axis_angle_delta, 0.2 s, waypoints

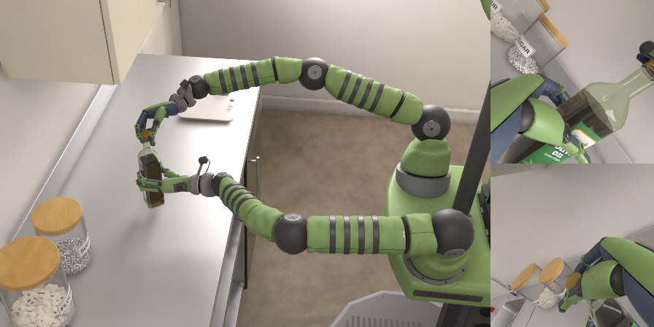R 920 -35 276, 2 94 -34, 100 -2 0, 5, tips 17 30 149, 17 61 143, 6 40 70. L 935 -62 131, 77 -62 -14, -63 -78 -1, 64, tips 14 -5 148, 23 -83 144, 6 -85 144. Camera 438 1355 1400, 10 -76 -64, -99 -13 0

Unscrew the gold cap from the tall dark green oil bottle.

right position: 0.4 -0.3 0.0; rotation: 0.22 0.85 -0.49 0.5; gripper: 0.0; thumb: 0.0 -0.1 0.0; index: 0.1 0.0 0.0; middle: 0.0 0.0 0.1
left position: 0.1 0.0 -0.2; rotation: -0.60 0.77 -0.21 0.4; gripper: 4.9; thumb: 0.2 -3.7 0.0; index: -0.3 3.5 -0.9; middle: 0.0 1.9 -0.4
